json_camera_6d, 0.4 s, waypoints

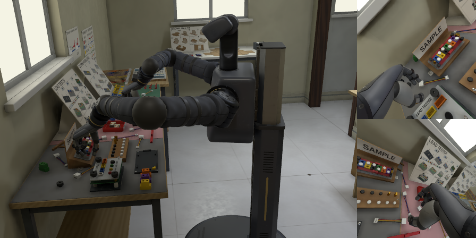R -214 -47 1569, 4 94 35, -91 -11 40, 29, tips 15 16 124, 15 78 125, 6 43 74, -10 40 66, -22 39 60. L -338 126 1300, 4 94 35, 97 4 -22, 28, tips 15 -25 125, 24 -68 126, 6 -69 125, -10 -41 66, -21 -39 60. Base. Camera 659, -4 -94 -35
{"right": {"position": [-0.214, -0.047, 1.569], "rotation": [-0.409, 0.334, -0.849, -0.911, -0.110, 0.396], "gripper": 0.029, "thumb": [0.015, 0.016, 0.124], "index": [0.015, 0.078, 0.125], "middle": [0.006, 0.043, 0.074], "ring": [-0.010, 0.040, 0.066], "little": [-0.022, 0.039, 0.060]}, "left": {"position": [-0.338, 0.126, 1.300], "rotation": [0.218, -0.349, 0.911, 0.975, 0.037, -0.219], "gripper": 0.028, "thumb": [0.015, -0.025, 0.125], "index": [0.024, -0.068, 0.126], "middle": [0.006, -0.069, 0.125], "ring": [-0.010, -0.041, 0.066], "little": [-0.021, -0.039, 0.060]}, "base": [0.000, 0.000, 0.000]}

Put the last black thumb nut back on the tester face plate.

{"right": {"position": [-0.215, -0.046, 1.569], "rotation": [-0.409, 0.335, -0.849, -0.911, -0.109, 0.397], "gripper": 0.029, "thumb": [0.015, 0.016, 0.124], "index": [0.015, 0.077, 0.125], "middle": [0.006, 0.043, 0.073], "ring": [-0.010, 0.041, 0.065], "little": [-0.021, 0.039, 0.060]}, "left": {"position": [-0.411, 0.151, 1.248], "rotation": [-0.494, -0.286, 0.821, 0.868, -0.206, 0.451], "gripper": 0.029, "thumb": [0.015, -0.025, 0.125], "index": [0.024, -0.068, 0.126], "middle": [0.006, -0.069, 0.125], "ring": [-0.010, -0.041, 0.066], "little": [-0.021, -0.039, 0.060]}, "base": [0.000, 0.000, 0.000]}
